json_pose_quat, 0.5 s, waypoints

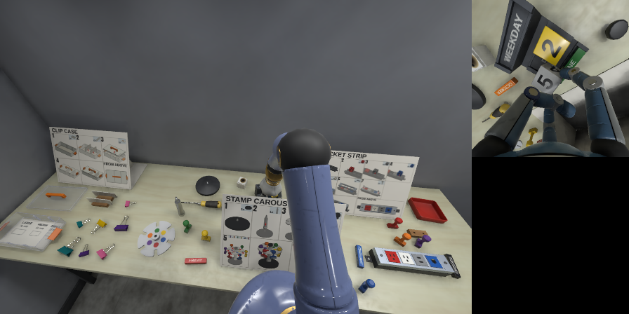R 544 77 82, 10 4 -99, -92 -37 -11, 40, tips 0 28 102, 25 11 149, -26 11 149. Base. Camera 22 161 821, 72 8 -69, 11 -99 0
{"arm": {"position": [0.544, 0.077, 0.082], "rotation": [0.044, -0.826, 0.562, -0.033], "gripper": 0.040, "thumb": [0.000, 0.028, 0.102], "index": [0.025, 0.011, 0.149], "middle": [-0.026, 0.011, 0.149]}, "base": [0.000, 0.000, 0.000]}

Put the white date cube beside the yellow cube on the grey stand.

{"arm": {"position": [0.549, 0.074, 0.082], "rotation": [0.093, -0.817, 0.564, -0.080], "gripper": 0.025, "index": [0.012, 0.009, 0.145], "middle": [-0.014, 0.009, 0.145]}}
